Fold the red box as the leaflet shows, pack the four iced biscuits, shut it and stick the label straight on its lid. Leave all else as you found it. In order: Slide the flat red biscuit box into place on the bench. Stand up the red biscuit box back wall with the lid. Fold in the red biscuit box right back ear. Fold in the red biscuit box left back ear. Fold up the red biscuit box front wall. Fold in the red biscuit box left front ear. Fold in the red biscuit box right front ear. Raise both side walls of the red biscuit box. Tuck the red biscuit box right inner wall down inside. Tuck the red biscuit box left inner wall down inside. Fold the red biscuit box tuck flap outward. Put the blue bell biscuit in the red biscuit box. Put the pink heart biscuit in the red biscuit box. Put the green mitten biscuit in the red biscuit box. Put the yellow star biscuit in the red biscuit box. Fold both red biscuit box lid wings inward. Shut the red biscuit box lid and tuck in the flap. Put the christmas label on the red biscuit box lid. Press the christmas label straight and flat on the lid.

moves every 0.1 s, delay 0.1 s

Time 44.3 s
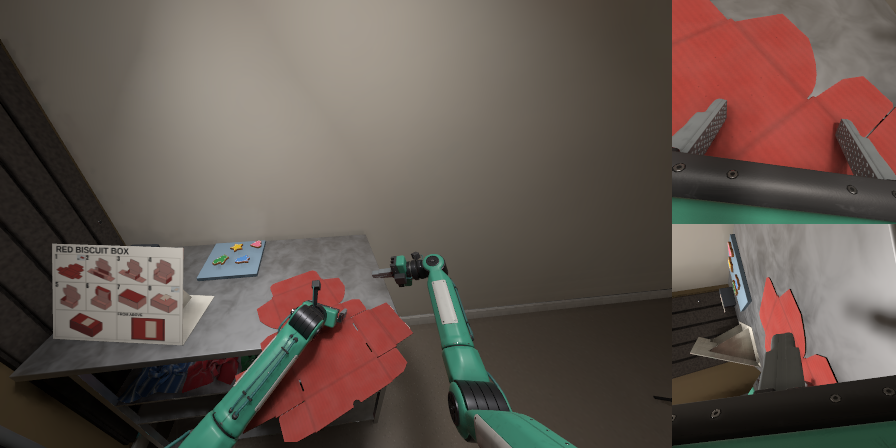C531 R534651405415545527546589498000e573641300 L494666384526563573594499467108e424651271

R497505478502495483500
R498504478503496483500
R498505478503495482500
R498504478502495482500
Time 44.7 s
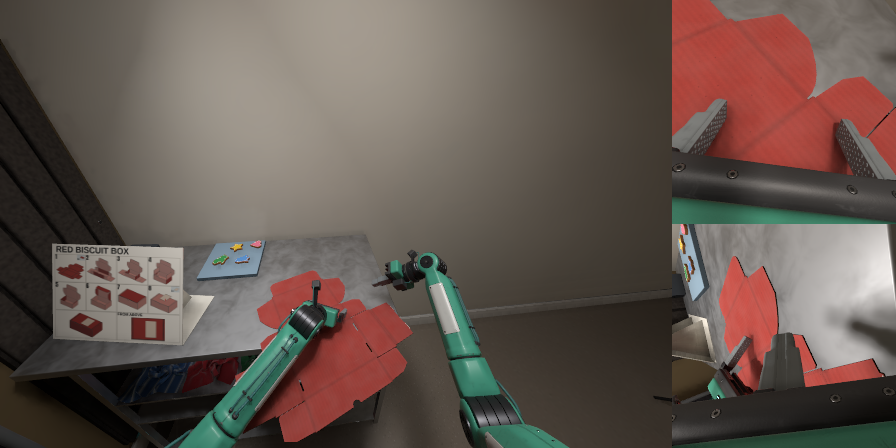C531 R533653395428565524567574506000e577644294 L494666384526563573594499467108e424651271

R498504478502495483500
R498504478503495483500
R499503478503495482500
R499503478502495482500
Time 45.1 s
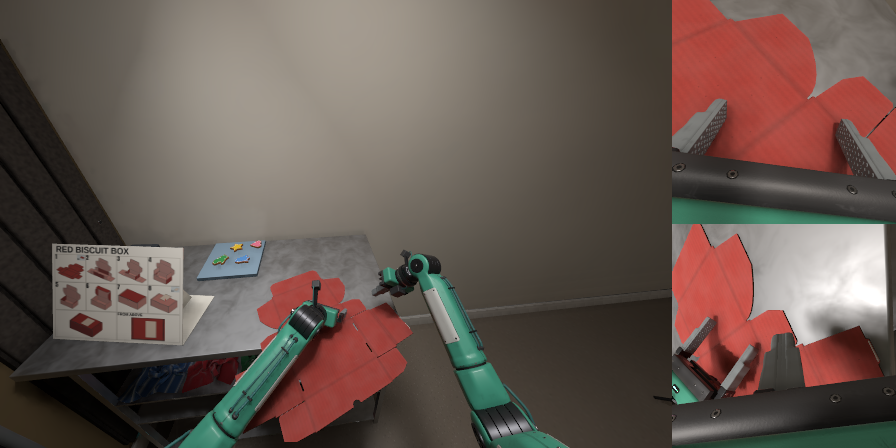C531 R532655387443579523582555513000e582645291 L494666384526563573594499467108e424651271

R499503479502495483500
R499503479503495483500
R499503479503495482500e504500498
R499504479502496483500
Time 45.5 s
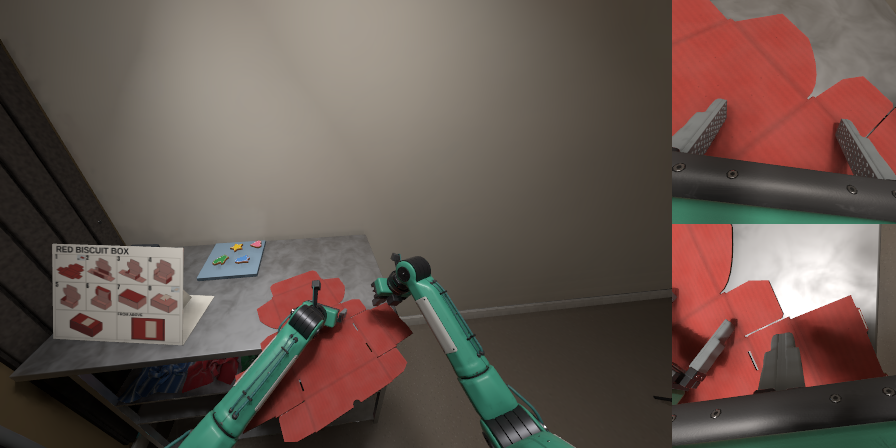C531 R532656378464591523593531521000e587645289 L494666384526563573594499467108e424651271

R498511482502496486500
R499520486502497488500
R500523492
R500521498500500498500
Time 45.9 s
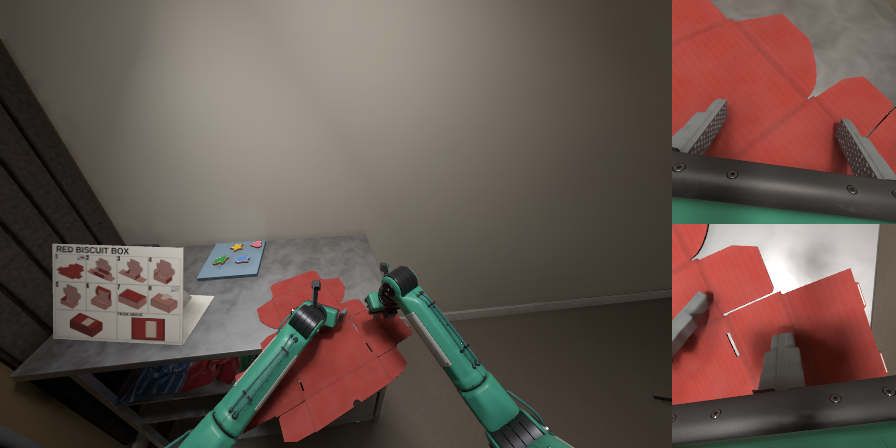C531 R532663370485596525596508528000e589646287 L494666384526563573594499467108e424651271

R500516500
R499511499 L498504497498499502490
R500506499 L493493494496497501500
L487481491493494501482
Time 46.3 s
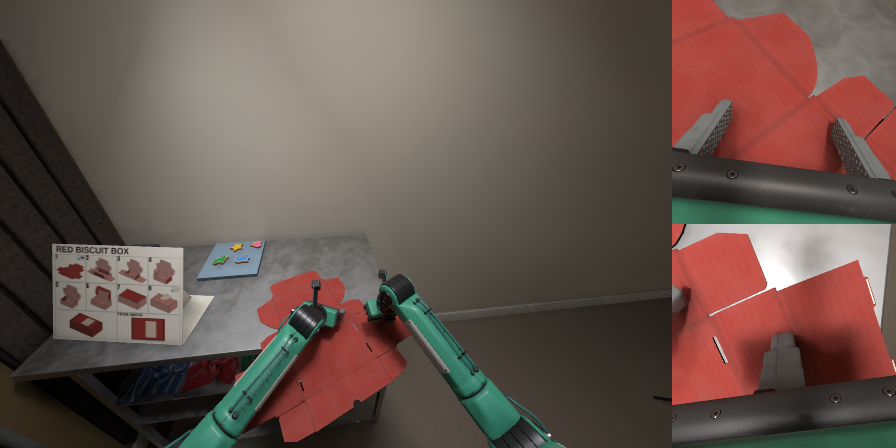C531 R532668370486596525596507527000e589647285 L493666383525565572595499468098e424651271

L481483489490491500500
L477495485488488499482
L475501483487487499500
L476502483487487500481
